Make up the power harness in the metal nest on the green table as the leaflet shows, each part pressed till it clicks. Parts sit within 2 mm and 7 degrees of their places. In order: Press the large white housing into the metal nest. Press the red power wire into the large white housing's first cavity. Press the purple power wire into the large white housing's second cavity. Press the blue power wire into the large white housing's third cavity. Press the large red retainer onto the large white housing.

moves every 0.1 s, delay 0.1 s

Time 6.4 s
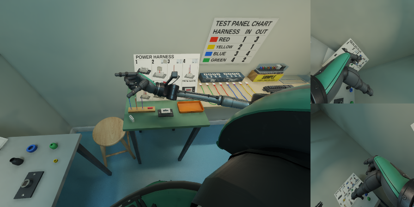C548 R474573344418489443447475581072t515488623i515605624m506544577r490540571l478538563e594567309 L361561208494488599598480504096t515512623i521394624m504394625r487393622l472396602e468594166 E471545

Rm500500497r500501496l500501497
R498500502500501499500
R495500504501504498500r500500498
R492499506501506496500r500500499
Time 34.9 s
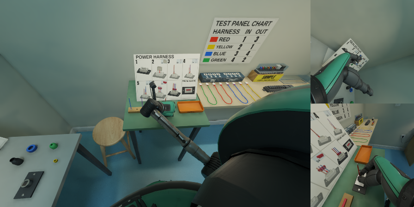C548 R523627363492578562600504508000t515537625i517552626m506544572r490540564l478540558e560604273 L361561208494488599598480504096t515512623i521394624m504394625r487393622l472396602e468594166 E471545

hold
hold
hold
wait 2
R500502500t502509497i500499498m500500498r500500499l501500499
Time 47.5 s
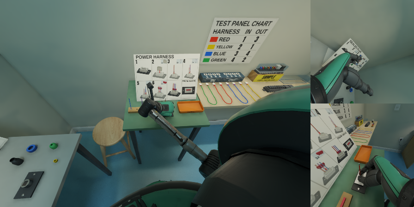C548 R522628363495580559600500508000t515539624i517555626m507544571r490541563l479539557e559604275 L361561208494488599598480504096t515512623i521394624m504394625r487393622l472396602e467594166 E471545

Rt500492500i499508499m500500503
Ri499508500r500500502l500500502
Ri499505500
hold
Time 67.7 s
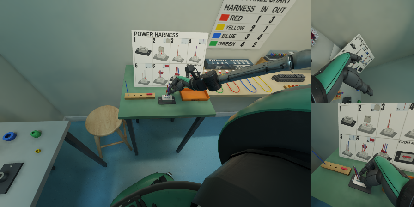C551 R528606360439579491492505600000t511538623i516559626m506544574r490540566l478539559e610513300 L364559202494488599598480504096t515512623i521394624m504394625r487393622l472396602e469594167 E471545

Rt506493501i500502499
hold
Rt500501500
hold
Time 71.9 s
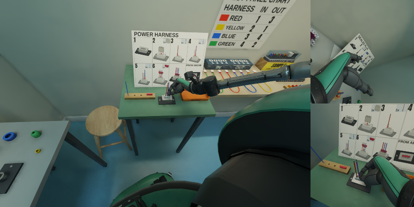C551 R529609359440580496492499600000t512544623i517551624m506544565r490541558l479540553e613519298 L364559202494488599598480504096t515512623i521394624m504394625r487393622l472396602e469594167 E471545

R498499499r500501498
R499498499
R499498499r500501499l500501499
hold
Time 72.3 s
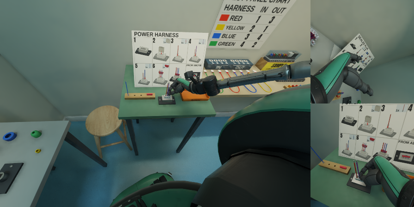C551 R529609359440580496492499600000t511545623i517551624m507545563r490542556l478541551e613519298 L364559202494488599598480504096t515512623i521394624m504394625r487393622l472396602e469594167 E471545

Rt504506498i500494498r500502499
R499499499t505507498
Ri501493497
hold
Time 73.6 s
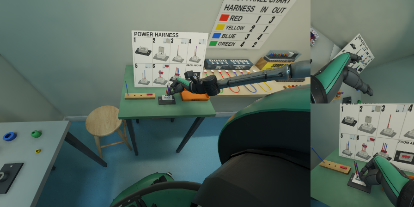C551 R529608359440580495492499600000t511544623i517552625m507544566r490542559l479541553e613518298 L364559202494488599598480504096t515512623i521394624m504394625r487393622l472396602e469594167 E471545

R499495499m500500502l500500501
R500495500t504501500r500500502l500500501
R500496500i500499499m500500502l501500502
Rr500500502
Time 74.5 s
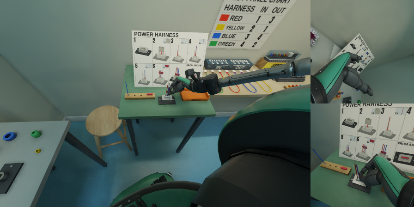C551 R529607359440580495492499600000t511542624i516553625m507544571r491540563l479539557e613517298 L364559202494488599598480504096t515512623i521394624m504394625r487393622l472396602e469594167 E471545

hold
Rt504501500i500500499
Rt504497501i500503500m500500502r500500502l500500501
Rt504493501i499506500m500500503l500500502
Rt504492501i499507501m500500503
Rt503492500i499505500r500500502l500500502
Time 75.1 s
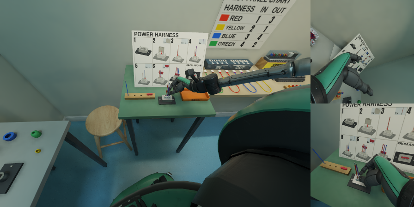C551 R529606359440580495492499600000t514536624i516558625m507544573r491540565l479539558e613517298 L364559202494488599598480504096t515512623i521394624m504394625r487393622l472396602e469594167 E471545

hold
Rt500499500
R500500500
hold
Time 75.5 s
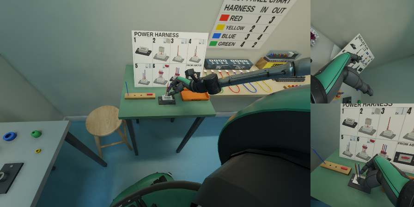C551 R529607359440580495492499600004t515533624i516560625m507544574r491540566l479539560e613517298 L364559202494488599598480504096t515512623i521394624m504394625r487393622l472396602e469594167 E471545

hold
hold
hold
hold
hold
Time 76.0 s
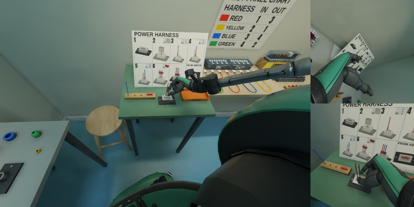C551 R529607359440580495492499600004t515533624i516560625m507544574r491540566l479539560e613517298 L364559202494488599598480504096t515512623i521394624m504394625r487393622l472396602e469594167 E471545

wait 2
R500501500
R499502499
R499503499501500500500
R499503499
hold
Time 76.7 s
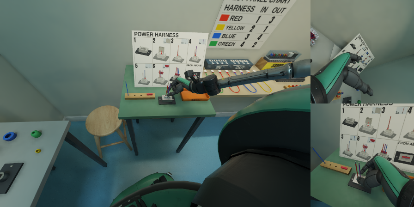C551 R528608358440580496492499600004t515533624i516560625m507544574r491540566l479539560e614518298 L364559202494488599598480504096t515512623i521394624m504394625r487393622l472396602e469594167 E471545

hold
hold
Rt500505500i500496500
hold
Rt500505500i500496500
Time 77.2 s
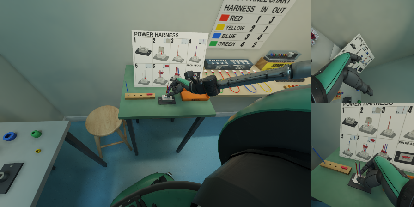C551 R528608358440580496492499600000t515537625i516557625m507544574r491540566l479539560e614518298 L364559202494488599598480504096t515512623i521394624m504394625r487393622l472396602e469594167 E471545

Rt500505500i500496500
Rt500505500i501496500
Rt500500499i501495500
Rt500504499i500498499
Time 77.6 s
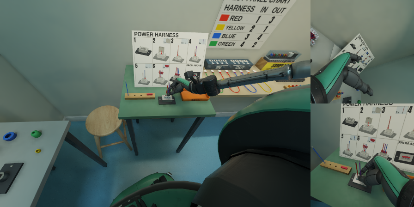C551 R528608358440580496492499600000t515539625i516555626m507544574r491540566l479539560e614518298 L364559202494488599598480504096t515512623i521394624m504394625r487393622l472396602e469594167 E471545

Ri500498499m500500499r499500498l500500499
Ri500499499m500500498l500500498
Ri500500499
hold
hold
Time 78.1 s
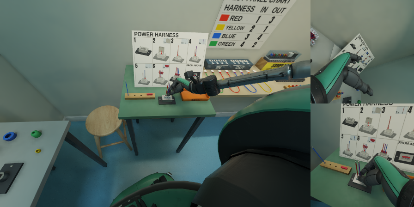C551 R528608358440580496492499600000t515538625i516553626m507544572r490540564l478539558e614518298 L364559202494488599598480504096t515512623i521394624m504394625r487393622l472396602e469594167 E471545

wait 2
Rt501510497i500497498m500500499r500500499l501500499
R500501500t502514495i501493496m500500497r500500497l501501498
R500503500t502515495i502492496m500500497l501501497
R500504500500500501500t501516495i502488495m500500497r500500497
R500504500i502487496m500500497r500501497l500500498
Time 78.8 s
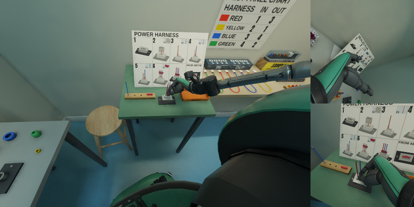C551 R528608358440580496491499600000t516541624i517554625m507544569r490540561l479540555e614519298 L364559202494488599598480504096t515512623i521394624m504394625r487393622l472396602e469594167 E471545

R500505500t501514496m500500497l500500498
R500505501i502487495m500500497r500501497l500501498
hold
Rt499512495m500500497r500501498l500501498
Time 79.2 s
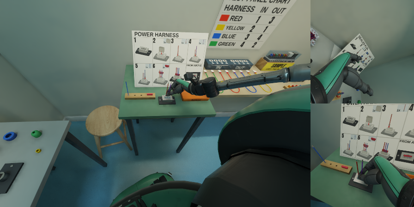C551 R528609358439579496491498600000t517543625i517551625m507544566r490541558l478541553e614521298 L364559202494488599598480504096t515512623i521394624m504394625r487393622l472396602e469594167 E471545

hold
R502502501
R502501501m500501499r500501499
R502500501
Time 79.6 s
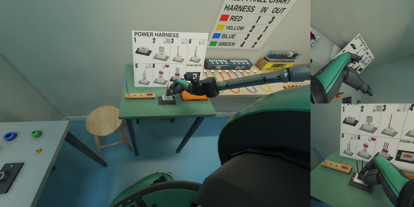C551 R528609358439579496491498600000t517543624i517551625m507544563r490542557l478541551e614521298 L364559202494488599598480504096t515512623i521394624m504394625r487393622l472396602e469594167 E471545

R502499501
hold
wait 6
R502499501t498509497i501492497
R502497501t498507498i501494498
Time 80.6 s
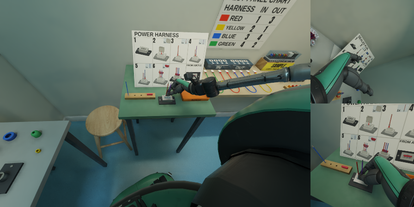C551 R528609358439579496491499600000t516543624i517552625m507545563r490543556l478541551e614520298 L364559202494488599598480504096t515512623i521394624m504394625r487393622l472396602e469594167 E471545

R502496501t498506498i501495498m500500502r500500501l501500501
R502495501t499505498m500500503r500500502
R502494501t499505498i501496499m500499503r500499503l501499502
Rm500499503r500499503l500499503
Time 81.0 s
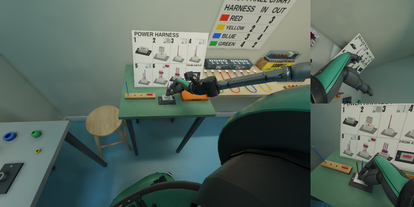C551 R528608358440580496491499600000t515542625i517553626m507544565r490542558l479541552e614519297 L364559202494488599598480504096t515512623i521394624m504394625r487393622l472396602e469594167 E471545

R501496501t499504499m500499503
R501497501i500496499m500500503r500499502l500499502
hold
Rm500500502r500500502l501500501
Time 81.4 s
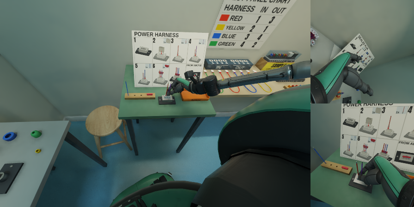C551 R528607358439579496492499600000t515541625i516553626m507544569r490541561l479540555e614518297 L364559202494488599598480504096t515512623i521394624m504394625r487393622l472396602e469594167 E471545

Rl501500501
Rr500500501
Rl500500501
Rm500500501
hold
Rr500500501
Rt500503499i501497499
Rt500501500i500499500r499500500
Rt500499500i500501500r500500499
Rt500499500i500501500
Rt500498500i500502500
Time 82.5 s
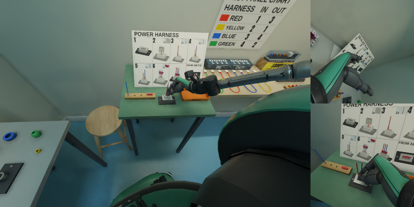C551 R528607358439580496492499600000t515540625i516554626m507544571r490541563l479540557e614518297 L364559202494488599598480504096t515512623i521394624m504394625r487393622l472396602e469594167 E471545

Rt500498500i500503500
Rt500495500i499505500r500500501
Rt500494499i499506499m500500502r500500502l500500501
Rt500496499i499504499l500500502
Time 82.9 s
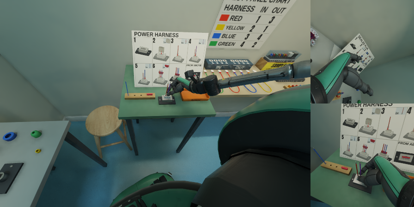C551 R528607358440580496492499600000t515536625i516558626m507544571r490541563l479540557e614518297 L364559202494488599598480504096t515512623i521394624m504394625r487393622l472396602e469594167 E471545

Ri500502500m500500502r500500502
hold
Rm500500501r500499501l500499501
Rr500499501
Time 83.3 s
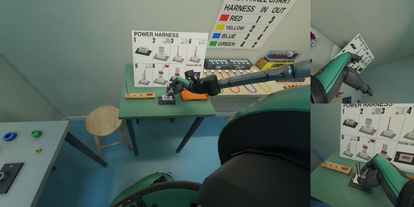C551 R528607358439580496492498600004t515533624i516561626m507544573r490541565l478540559e614518297 L364559202494488599598480504096t515512623i521394624m504394625r487393622l472396602e469594167 E471545

Ri500499500
hold
hold
hold
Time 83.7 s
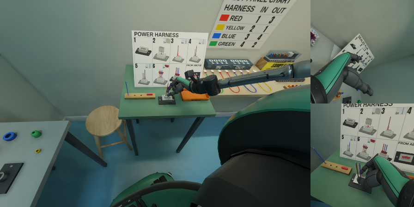C551 R528607358439580496492499600004t515533624i516560626m507544574r490540566l478539560e614518297 L364559202494488599598480504096t515512623i521394624m504394625r487393622l472396602e469594167 E471545

hold
hold
R501500500
R501501500
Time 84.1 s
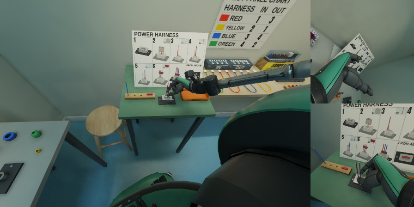C551 R528607358439580496492499600004t515533624i516560626m507544574r490540566l478539560e614518297 L364559202494488599598480504096t515512623i521394624m504394625r487393622l472396602e469594167 E471545

hold
R501501500
Rt500503500i500496500
Rt500505500i500494500
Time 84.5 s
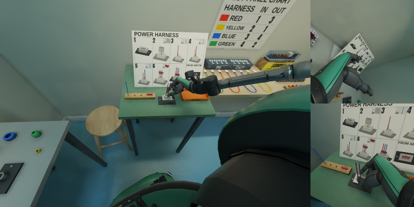C551 R529607358440580496492499600004t515533624i516560626m507544574r490540566l478539560e614519297 L364559202494488599598480504096t515512623i521394624m504394625r487393622l472396602e469594167 E471545

Rt500505500i501494500
Rt500505500i501494499
Rt500505500
Rt500502499
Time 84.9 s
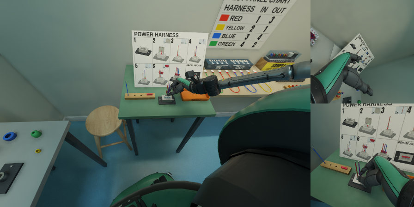C551 R529607358439580496492499600000t515538625i516554626m507544574r490540566l478539560e614519297 L364559202494488599598480504096t515512623i521394624m504394625r487393622l472396602e469594167 E471545

Rm500500499r500501499l501500499
Rm500500498r500501498
Rl500501498
hold
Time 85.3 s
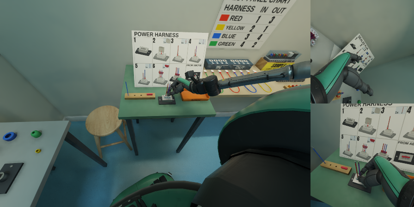C551 R529607358439580496492499600000t515538624i516553626m507544572r490541564l479539558e614519297 L364559202494488599598480504096t515512623i521394624m504394625r487393622l472396602e469594167 E471545

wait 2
R500498500
R500496500
R500495500
R499496500
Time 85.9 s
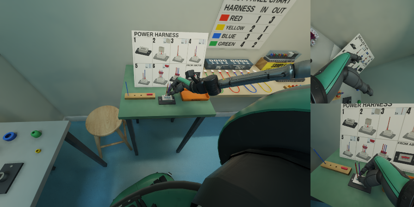C551 R529606358440580496492498600000t515538624i516553626m507544572r490541564l478540557e614517297 L364559202494488599598480504096t515512623i521394624m504394625r487393622l472396602e469594167 E471545

hold
R500499500
hold
hold
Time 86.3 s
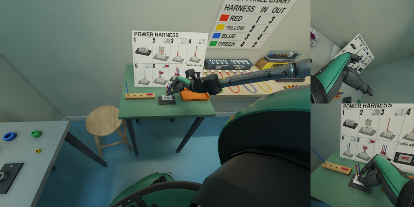C551 R528606358440580496492499600000t515538624i516553626m507544572r490541564l478540557e614517297 L364559202494488599598480504096t515512623i521394624m504394625r487393622l472396602e469594167 E471545

hold
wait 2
R500497500t501506498i501494498m500500498r500500499l501500499
R500494500t501509497i501491497m500500497r500500497l501501498
R500490500m500500497
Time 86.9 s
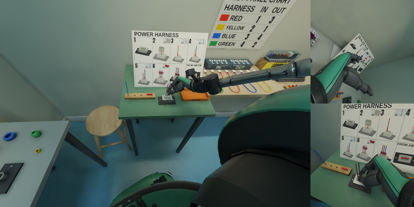C551 R528605358439580496492499600000t515539624i516553626m507544570r490541563l479540556e614516297 L364559202494488599598480504096t515512623i521394624m504394625r487393622l472396602e469594167 E471545

R500488500m500500497r500500497l500500498
R500489500m500500497r499500497l500500498
R500492500t501505498i501495498m500500497l500500498
Rt501504499i500497499m500501498r500501498
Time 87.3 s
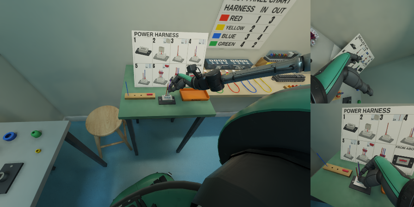C551 R529601358440580496492499600000t515539624i516552626m507544566r490541559l479541554e613512296 L364559202494488599598480504096t515512623i521394624m504394625r487393622l472396602e469594167 E471545

Rm500501500r500501500
Rt501504499i501496499m500500501r500501501l500500501
Rm500499502
hold
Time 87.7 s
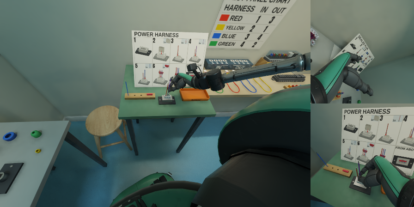C551 R528600358440580496492499600000t515539624i517553626m507544567r490542559l478541554e613512296 L364559202494488599598480504096t515512623i521394624m504394625r487393622l472396602e469594167 E471545

hold
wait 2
R500501501
R500502501
R500504500
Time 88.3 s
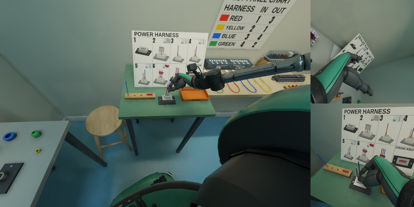C551 R529601359440580496492499600000t515539624i517553626m507543568r490542560l478541554e613512296 L364559202494488599598480504096t515512623i521394624m504394625r487393622l472396602e469594167 E471545

R500504499
R500504499
R500504499
R500506499
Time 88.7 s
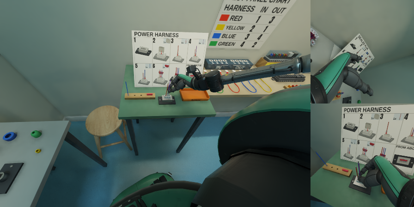C551 R528603358440580496492498600000t515539624i517553626m507543568r490542560l478541554e614514296 L364559202494488599598480504096t515512623i521394624m504394625r487393622l472396602e469594167 E471545

R500507500
R500508500
R500506500
R500505500
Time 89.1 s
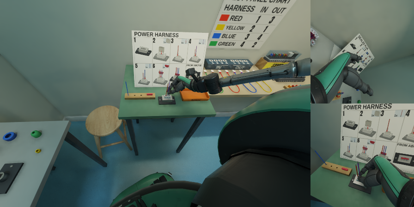C551 R528605358439579496492499600000t515539624i517553626m507543568r490542560l478541554e614517297 L364559202494488599598480504096t515512623i521394624m504394625r487393622l472396602e469594167 E471545

hold
hold
hold
hold
hold
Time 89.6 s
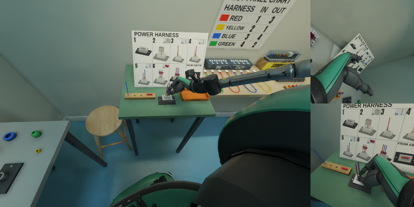C551 R528606358439580496492499600000t515539624i517553626m507543568r490542560l478541554e614518297 L364559202494488599598480504096t515512623i521394624m504394625r487393622l472396602e469594167 E471545

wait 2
R500501500
R500502500
R500503500
R500504500
R500505500
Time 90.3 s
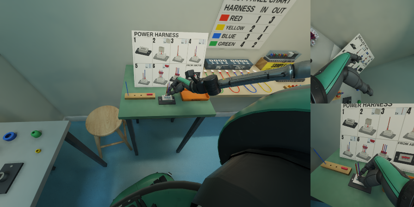C551 R528607358439579496492499600000t515539624i517553626m507543568r490542560l478541554e614519297 L364559202494488599598480504096t515512623i521394624m504394625r487393622l472396602e469594167 E471545

R500505500
R500504500
hold
R500502500t501505499i501494498
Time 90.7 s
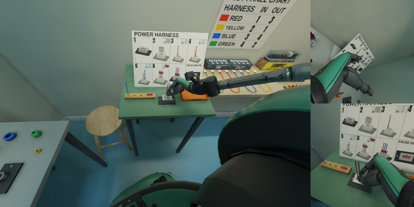C551 R528609359439579496492498600000t516539624i517553626m507543568r490542560l478541554e614520297 L364559202494488599598480504096t515512623i521394624m504394625r487393622l472396602e469594167 E471545

Ri501493497m500501499
Rt501507498m500501498r500500499l501500499
Ri501492497m500501498r500501498l501500498
Rt500508497m500500497r500501497l500501498
Rl500501498
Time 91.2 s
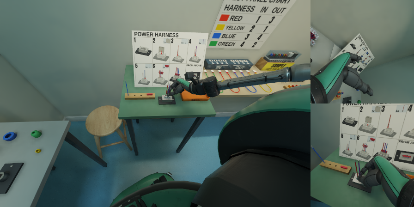C551 R528609358439579496492498600000t516539624i517553625m507545565r490542558l479541553e614520297 L364559202494488599598480504096t515512623i521394624m504394625r487393622l472396602e469594167 E471545

Rm500500498
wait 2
Rt501511496i502488495
Rt501513496i502486495
Rr500501499
Ri502486494
Rt501513495
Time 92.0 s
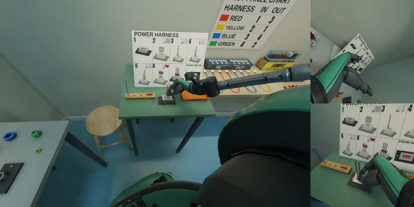C551 R528609358439579496492498600000t516539624i517552626m507545563r490543556l478542551e614520297 L364559202494488599598480504096t515512623i521394624m504394625r487393622l472396602e469594167 E471545

R500502500
R500503500
R500503500
R500503500
